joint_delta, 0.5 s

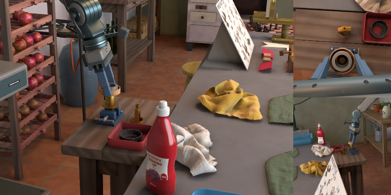R joints -6 28 -12 106 21 33 144, 612 -13 96, 28 7 -96, 27 -96 1, 57. Torso joints 358. Camera 1193 -1162 565, -35 86 -36, 92 38 2

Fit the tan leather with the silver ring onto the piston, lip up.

R504503503505504492493495
